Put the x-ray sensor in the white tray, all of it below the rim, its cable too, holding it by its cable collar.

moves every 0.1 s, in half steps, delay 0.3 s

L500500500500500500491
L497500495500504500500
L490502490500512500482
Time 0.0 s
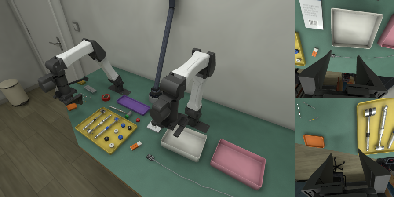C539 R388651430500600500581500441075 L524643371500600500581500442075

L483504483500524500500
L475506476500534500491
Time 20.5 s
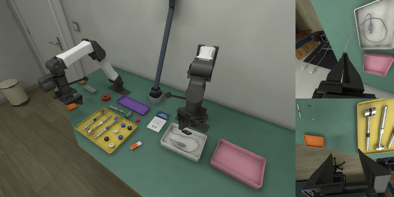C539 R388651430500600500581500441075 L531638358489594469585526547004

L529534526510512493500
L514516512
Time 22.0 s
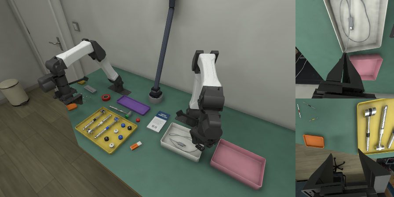C539 R388651430500600500581500441075 L547656354499599487581509558004

L499500496
hold
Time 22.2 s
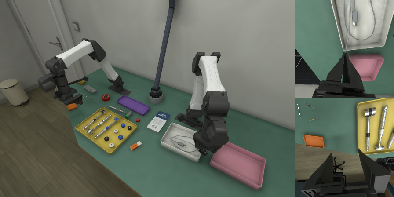C539 R388651430500600500581500441075 L548657351499599488579508561004

L500500500500502500500
L502506516502510499500
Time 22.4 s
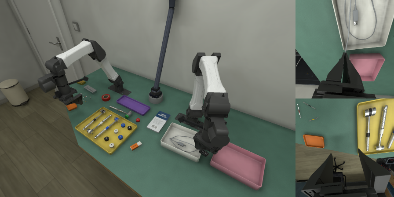C539 R388651430500600500581500441075 L548657351499599488578508562004

L502512538503520498500
L503518557503530498500
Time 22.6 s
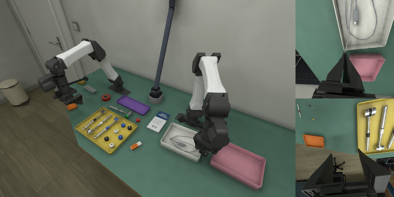C539 R388651430500600500581500441075 L548657351499599488578508562004

L504522564503536498500
L501522568503538498500
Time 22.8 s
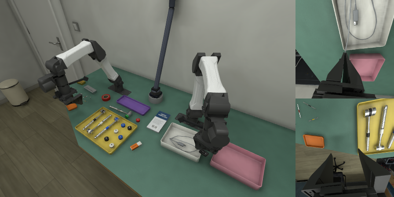C539 R388651430500600500581500441075 L548658353499599489580507559004

L500522566503538498500
L495522562503540498500
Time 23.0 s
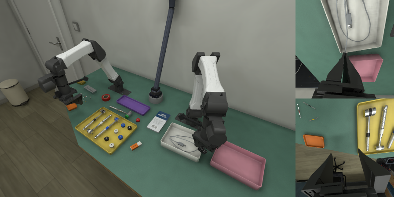C539 R388651430500600500581500441075 L548659358499600490586506551004

L491524556505540497500
L489538540508538497500
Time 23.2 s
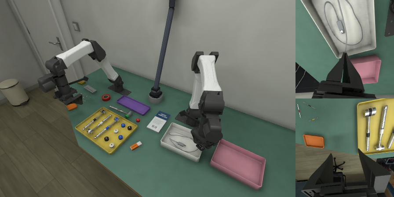C539 R388651430500600500581500441075 L549662366499600492593504538004

L492554523510536497500
L495562506509530499500
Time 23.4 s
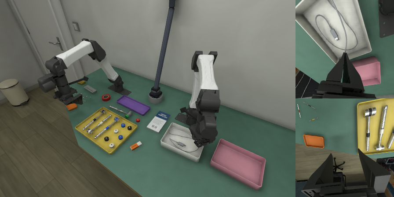C539 R388651430500600500581500441075 L548663370499600493596503529004

L496558498506522498500
L497546492504516499500
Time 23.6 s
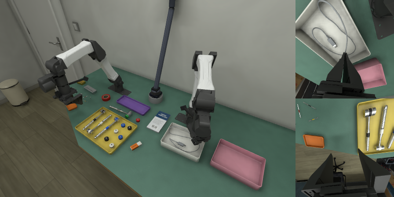C539 R388651430500600500581500441075 L547668374499600497599501515004

L497532492
L499518496500506500500
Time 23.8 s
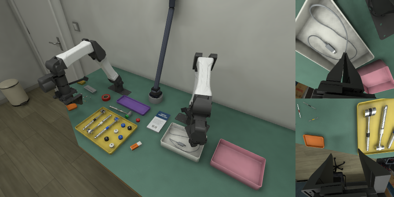C539 R388651430500600500581500441075 L547673374500600499600501508004

L499508498
hold
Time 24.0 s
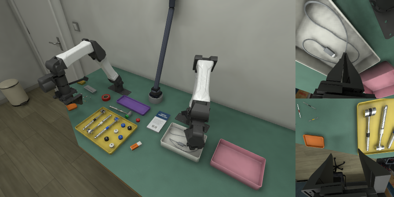C539 R388651430500600500581500441075 L546677374500600500600500504004

hold
L500500500500502500514
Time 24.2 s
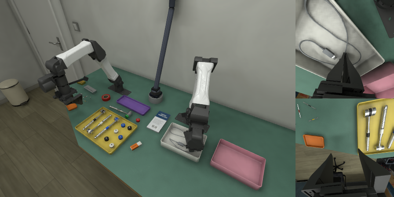C539 R388651430500600500581500441075 L546678373500600500600500503004

hold
hold
